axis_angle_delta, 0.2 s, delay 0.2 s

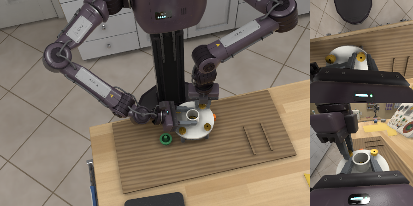R 469 2 112, 2 94 -34, 100 -3 0, 49. L 423 54 105, 0 0 -100, 23 97 0, 33. Base. Camera 1159 -160 1366, -53 2 -85, 17 98 -8

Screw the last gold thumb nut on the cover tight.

right position: 0.0 0.0 0.0; rotation: 0.21 -0.72 -0.66 0.2; gripper: 4.0
left position: -0.1 0.0 0.0; rotation: -0.20 0.95 0.23 0.1; gripper: 0.0
base: 0.0 0.0 0.0
